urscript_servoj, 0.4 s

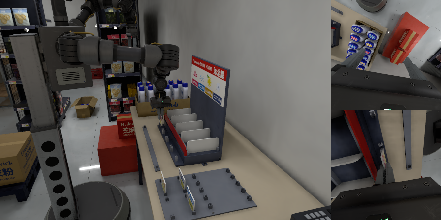R joints 84 20 -111 98 -68 -8 90, 486 -152 91, -1 0 -100, -98 21 1, 3. L joints -39 142 51 103 -78 36 146, 495 344 449, 0 0 -100, 0 100 0, 110. Torso joints 792. Base. Camera 25 -1207 607, 39 84 -38, 90 -43 -1
servoj([1.4743, 0.3472, -1.9309, 1.7134, -1.1942, -0.1396, 1.5709]) # right
rq_move(247) # right
servoj([-0.6851, 2.4793, 0.8881, 1.8029, -1.3597, 0.6267, 2.5403]) # left
rq_move(0) # left
set_torso([0.792])
set_base([0.000, 0.000, 0.0000])

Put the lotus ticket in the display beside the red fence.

servoj([1.4664, 0.3303, -1.9304, 1.6753, -1.1860, -0.1379, 1.5509]) # right
rq_move(254) # right
servoj([-0.6860, 2.4794, 0.8874, 1.8009, -1.3595, 0.6273, 2.5385]) # left
set_base([0.000, 0.000, 0.0004])
